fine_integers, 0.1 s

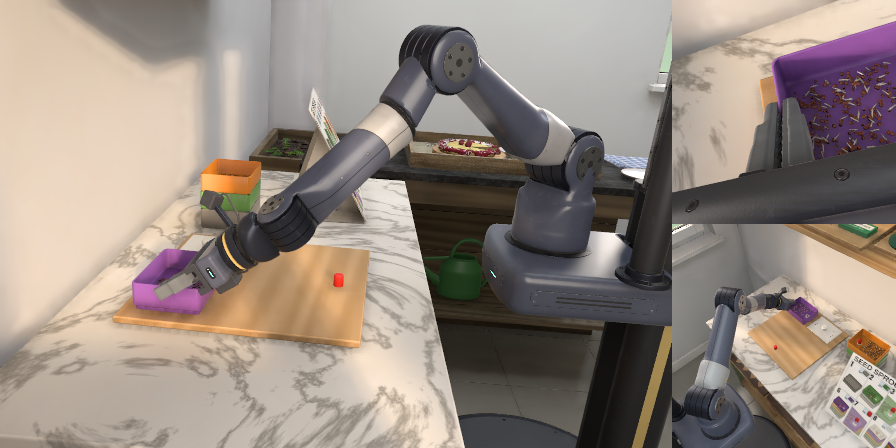R 722 302 52, 82 -3 -57, -3 -100 0, 3. Base. Camera 441 1132 466, 3 -95 -33, -100 -5 7
72187,30163,5173,27705,-483,14470,260,0,0,0

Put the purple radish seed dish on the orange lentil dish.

72163,30178,6343,27709,-482,14485,0,4,12,-1
